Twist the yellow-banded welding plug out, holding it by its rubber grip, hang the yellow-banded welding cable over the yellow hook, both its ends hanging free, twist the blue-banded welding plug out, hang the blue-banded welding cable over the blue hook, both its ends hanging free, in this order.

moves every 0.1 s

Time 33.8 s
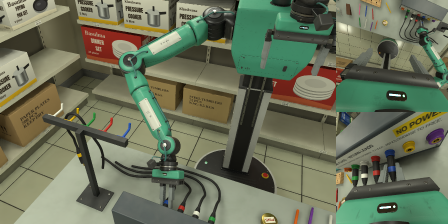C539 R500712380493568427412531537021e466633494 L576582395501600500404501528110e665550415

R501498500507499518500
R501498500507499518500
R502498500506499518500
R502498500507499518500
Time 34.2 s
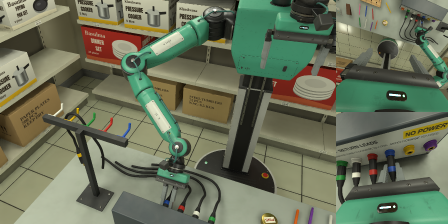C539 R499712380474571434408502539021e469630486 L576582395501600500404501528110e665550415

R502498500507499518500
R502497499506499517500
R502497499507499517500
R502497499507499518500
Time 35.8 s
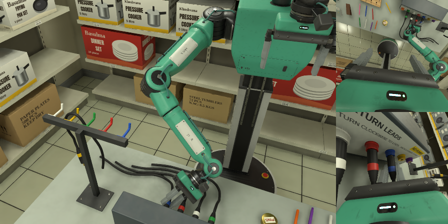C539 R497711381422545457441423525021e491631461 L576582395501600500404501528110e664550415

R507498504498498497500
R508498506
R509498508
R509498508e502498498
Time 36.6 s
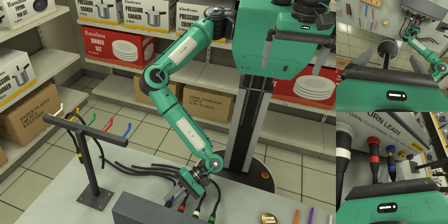C539 R500711384424547454438425525021e489630462 L577582395501600500404501527110e665549415

hold
hold
R501498502
hold
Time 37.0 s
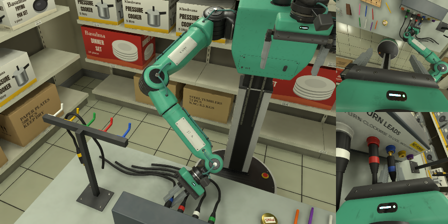C539 R500711385424547454438426525021e489630462 L576582395501600500404501528110e665549415

R500498501
hold
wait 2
R502498504
R504497507500501500500
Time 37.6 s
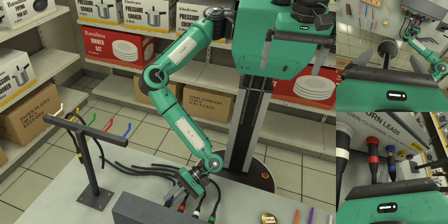C539 R500711385424547454438426525021e488630462 L576582395501600500404501528110e665549415

R506494511497502497500
R508491513495504494500
R509486514492506491500
R509483514490507488500
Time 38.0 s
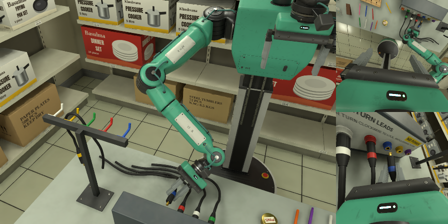C539 R502708389426550455435431532021e485630465 L576582395501600500404501528110e665549415

R508481514490508487500
R507481513490509487500
R506480514490509487500
R504480515491509487500
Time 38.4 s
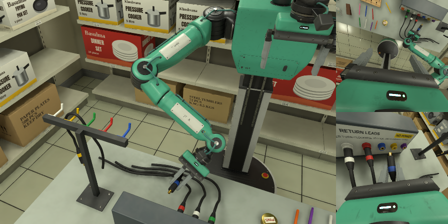C539 R506700396431558455428454552021e478628472 L576582395501600500404501528110e665550415

R503479515491510487500
R502478515491510487500
R501478515492510487500
R499478515492511487500
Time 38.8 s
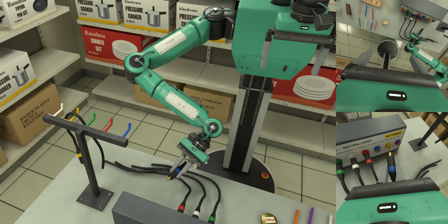C539 R507691402437565457429477567021e472626480 L576582395501600500404501528110e665550415

R498479516492511487500
R497479516493511487500
R497478516493511487500e487491518
R496477516493511488500
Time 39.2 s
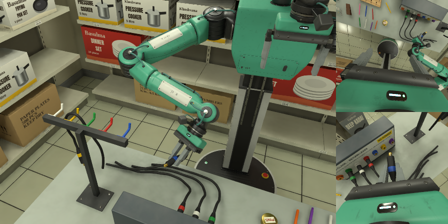C539 R505682409444572458439499579021e466624489 L576582395501600500404501528110e665550415

R495477516494512488500
R495478516495512487500
R494478516495512487500
R493477516494512487500
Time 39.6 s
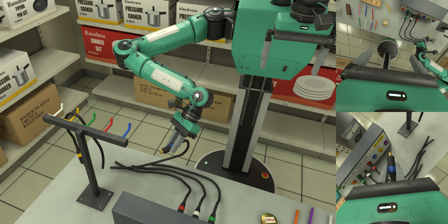C539 R502673416451578461456517588021e461621498 L576582395501600500404501528110e665550415

R493477516495513487500
R493478516496513487500
R492478515496513488500
R491478514496513488500
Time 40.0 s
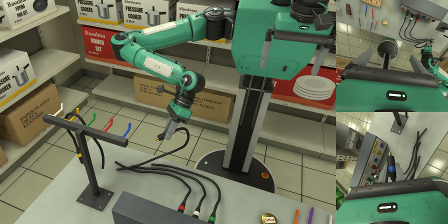C539 R499664422459583463475529592021e457617509 L576582395501600500404501528110e665550415

R490478514496514488500
R491478515497514488500
R491478515497514488500
R490479514498514488500
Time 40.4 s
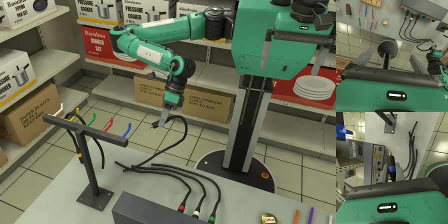C539 R494654428468588466504538593021e454613519 L576582395501600500404501528110e665550415

R490479513498514488500
R490479512498514488500
R490480512499514488500
R490481512499515489500
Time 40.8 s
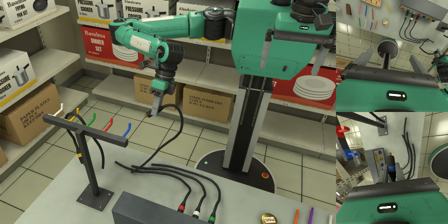C539 R489646434477592469530537588021e453609528 L576582395501600500404501528110e665550415

R490481511499515489500
R490481510500515489500
R491482509500515489500
R491482508500516490500
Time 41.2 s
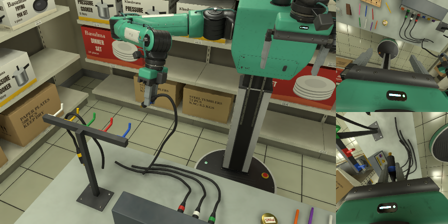C539 R485639438486595472555531577021e452607534 L576582395501600500404501528110e665550415

R491483508501516490500
R492484508501516490500
R493485506501516490500
R492485505501516491500e499494503
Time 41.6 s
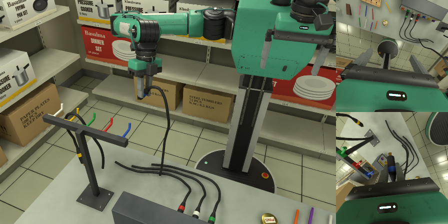C539 R481633441493597476574521564021e452605537 L576582395501600500404501528110e665550415

R493486504502516491500
R494487503502516491500
R495488502502515491500
R495489502502514492500
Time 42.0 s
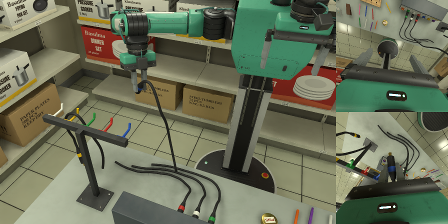C539 R477627442502598479591507542021e452604537 L576582395501600500404501528110e665550415

R497492501501510494500
R499495500501507497500
R501497501
R502497501500501499500
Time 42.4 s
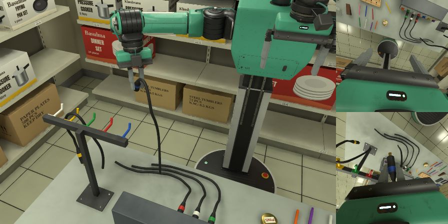C539 R475625442506598481595501531021e452603537 L576582395501600500404501528110e665550415

R502498501
hold
hold
hold
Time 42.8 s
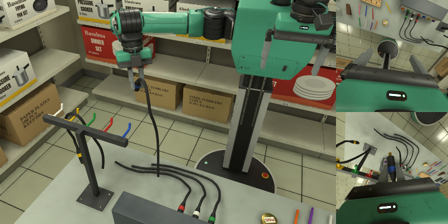C539 R476625442506598481595500531021e452603537 L576582395501600500404501528110e665550415

hold
hold
hold
hold
